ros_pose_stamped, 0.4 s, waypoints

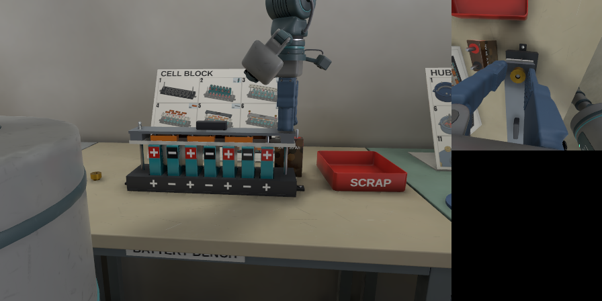R 390 -489 952, 0 0 -100, -90 43 0, 37. Base. Camera -311 -275 1079, 96 -11 -25, -12 -99 -1
pose: {position: {x: 0.3900, y: -0.4892, z: 0.9516}, orientation: {x: -0.533, y: 0.846, z: 0.001, w: 0.000}}
gripper: {position: 0.0369}
base: {forward: 0.0000, left: 0.0000, turn_left: 0.000}

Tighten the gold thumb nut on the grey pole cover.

pose: {position: {x: 0.3910, y: -0.4974, z: 0.9516}, orientation: {x: -0.742, y: 0.670, z: 0.003, w: 0.002}}
gripper: {position: 0.0000}
base: {forward: 0.0003, left: -0.0005, turn_left: 0.000}
